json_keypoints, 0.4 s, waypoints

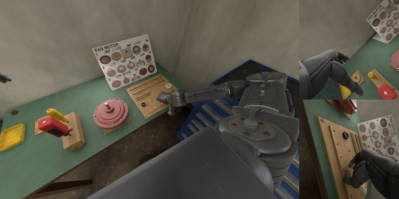R 423 -290 19, 19 -33 -92, 85 52 -1, 4, tips 14 27 90, 15 50 91, 5 36 61, -8 34 55, -18 33 49. L 502 269 348, 0 0 -100, -100 0 0, 81, tips 13 10 103, 18 -89 104, 3 -90 105, -11 -90 102, -24 -88 86. Base. Camera 119 -34 567, 53 -27 -80, -46 -89 0
{"right": {"points": [400.1, -249.9, 129.5, 413.3, -295.8, 18.8, 433.5, -283.4, 18.6], "thumb": [14.5, 27.0, 90.0], "index": [15.1, 50.2, 91.0], "middle": [5.5, 36.4, 61.2], "ring": [-8.1, 33.8, 54.6], "little": [-18.0, 32.9, 49.3]}, "left": {"points": [502.3, 269.3, 467.8, 451.7, 269.5, 347.9, 552.3, 269.5, 347.7], "thumb": [12.7, 10.3, 103.3], "index": [17.7, -89.1, 104.2], "middle": [3.3, -89.6, 105.2], "ring": [-10.5, -90.1, 102.1], "little": [-23.7, -87.9, 85.7]}, "base": [0.0, 0.0, 0.000]}

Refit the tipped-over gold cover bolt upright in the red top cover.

{"right": {"points": [386.2, -226.5, 110.2, 412.1, -293.2, 13.0, 433.5, -280.3, 13.1], "thumb": [14.5, 26.0, 90.3], "index": [15.0, 51.8, 91.2], "middle": [5.4, 36.3, 61.7], "ring": [-7.5, 33.8, 55.5], "little": [-17.9, 33.0, 49.9]}, "left": {"points": [502.2, 269.6, 467.7, 451.7, 269.7, 347.8, 552.3, 269.8, 347.7]}, "base": [-0.1, -0.2, 0.000]}
